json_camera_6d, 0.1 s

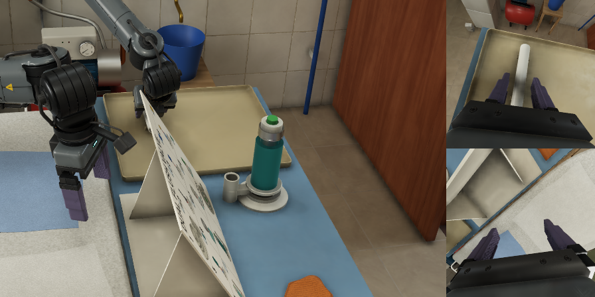R -221 73 1238, 5 77 63, -25 62 -74, 94. L -181 -93 1827, -22 28 93, 96 -8 25, 46. Base. Camera 1030, 8 -81 -58
{"right": {"position": [-0.221, 0.073, 1.238], "rotation": [0.968, 0.121, -0.218, -0.245, 0.625, -0.741], "gripper": 0.094}, "left": {"position": [-0.181, -0.093, 1.827], "rotation": [-0.146, -0.956, 0.254, 0.965, -0.081, 0.250], "gripper": 0.046}, "base": [0.000, 0.000, 0.000]}

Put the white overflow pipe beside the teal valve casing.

{"right": {"position": [-0.221, 0.073, 1.238], "rotation": [0.968, 0.121, -0.218, -0.245, 0.625, -0.741], "gripper": 0.094}, "left": {"position": [-0.182, -0.086, 1.833], "rotation": [-0.146, -0.956, 0.255, 0.965, -0.080, 0.250], "gripper": 0.006}, "base": [0.000, 0.000, 0.000]}
